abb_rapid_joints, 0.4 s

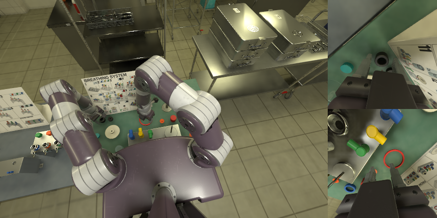R joints -37 36 32 97 2 14 -103, 347 30 134, 0 1 -100, 68 74 1, 42. L joints 24 75 2 84 0 18 21, 462 370 28, 1 0 -100, 71 -71 0, 60. Torso joints 852. Base. Camera 7 -10 889, 46 -9 -88, -20 -98 0
T_ROB_R: MoveAbsJ [-36.9,36.3,31.7,97.3,2.4,14.2,-102.8], vmax, fine, tool0;
T_ROB_R: g_MoveTo 42.0;
T_ROB_L: MoveAbsJ [24.3,75.3,1.5,84.3,0.2,18.2,20.6], vmax, fine, tool0;
T_ROB_L: g_MoveTo 60.0;
Set_torso [852.2];
Set_base [0.0,0.0,0.0];

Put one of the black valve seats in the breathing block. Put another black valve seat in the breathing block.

T_ROB_R: MoveAbsJ [-24.9,42.4,29.2,90.3,0.3,17.6,-76.0], vmax, fine, tool0;
